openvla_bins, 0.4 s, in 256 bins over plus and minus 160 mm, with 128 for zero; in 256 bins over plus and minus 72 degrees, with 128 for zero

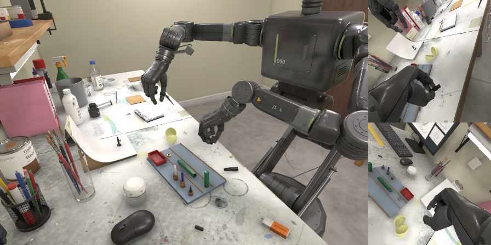R -95 -84 832, 4 87 48, -65 39 -65, 7, tips 15 31 124, 15 62 125, 7 44 74, -10 40 66, -21 39 60. L 100 62 822, 4 87 48, 97 8 -23, 5, tips 14 -36 124, 24 -56 125, 6 -56 125, -10 -43 56, -22 -41 51. Base. Camera 511, -4 -88 -48

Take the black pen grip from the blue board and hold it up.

128 128 128 128 128 128 19 128 128 128 128 128 128 128 128 128 128 128 128 128 128 128 111 140 112 128 92 109 0 128 132 130 129 126 129 128 126 129 128 128 128 128 128 128 128 128 128
